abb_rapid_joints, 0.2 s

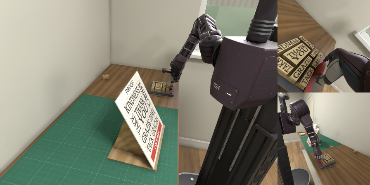R joints 61 125 -125 134 29 -70 156, 30 -489 848, 0 0 -100, -49 -87 0, 32, tips 13 9 104, 12 70 105, 5 37 62, -8 33 54, -18 33 49. Torso joints 671. Base. Camera 610 432 1363, -31 -82 -48, -94 32 7
MoveAbsJ [61.1,124.9,-125.5,133.6,28.5,-70.0,156.2], vmax, fine, tool0;
g_MoveTo 31.7;
Set_thumb [12.6,8.9,104.3];
Set_index [12.4,69.7,105.4];
Set_middle [5.1,36.6,61.9];
Set_ring [-8.1,33.4,54.1];
Set_little [-18.3,32.6,49.3];
Set_torso [671.3];
Set_base [0.0,0.0,0.0];

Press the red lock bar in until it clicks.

MoveAbsJ [58.0,129.5,-119.0,136.9,32.0,-70.3,152.4], vmax, fine, tool0;
Set_thumb [12.7,8.2,104.4];
Set_index [12.4,69.6,105.1];
Set_middle [5.1,36.6,62.2];
Set_ring [-8.1,33.4,54.3];
Set_little [-18.2,32.6,49.6];
